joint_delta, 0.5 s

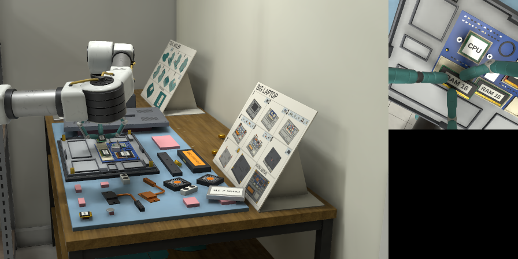R joints 108 25 -81 101 -85 93 -10, 512 43 39, 0 12 -99, -6 -99 -12, 21, tips 0 -15 165, 17 7 167, -16 7 167. Torso joints 162. Base. Camera 255 -1649 553, 31 91 -27, 95 -32 1

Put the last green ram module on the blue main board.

R497487497491493495485485t500499500i495499498m505499498 B500500500
